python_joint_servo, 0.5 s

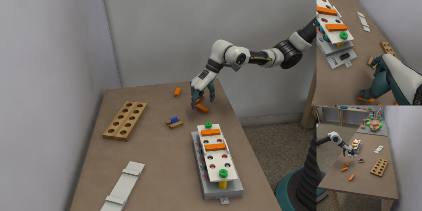R joints 22 25 89 22 -73 4, 549 -397 84, 0 -1 -100, 100 -8 0, 51, tips 15 2 125, 15 92 125, 6 43 74, -10 40 66, -22 39 59. Torso joints 376. Base. Camera 1114 288 667, -39 -74 -55, -85 52 -10
arm.servo_j([0.382, 0.444, 1.561, 0.387, -1.274, 0.071])
arm.gripper.move(0.051)
arm.move_thumb(0.015, 0.002, 0.125)
arm.move_index(0.015, 0.092, 0.125)
arm.move_middle(0.006, 0.043, 0.074)
arm.move_ring(-0.010, 0.040, 0.066)
arm.move_little(-0.022, 0.039, 0.059)
torso.move(0.376)
base.move(0.000, 0.000, 0.000)

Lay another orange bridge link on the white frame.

arm.servo_j([0.216, 0.814, 1.473, 0.974, -1.077, -0.297])
